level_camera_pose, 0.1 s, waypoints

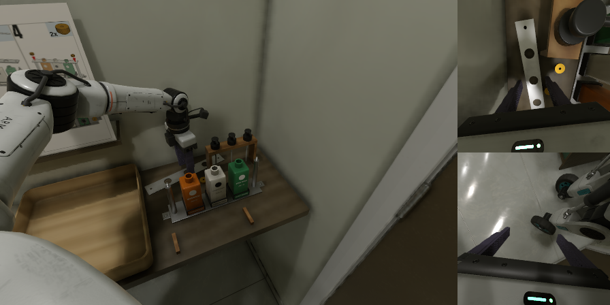R 160 884 -427, -29 94 20, 11 -18 98, 128. L -151 540 559, 1 100 0, 58 0 -82, 62. Base. Head 32 40. Camera 1369, 0 64 77, 100 0 0
R540721143471594520511482598128 L462635390501600500558500418062 B500500500 E500500

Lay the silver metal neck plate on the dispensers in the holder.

R540721143471593521511482598128 L462638390500600500558500419058 E498500
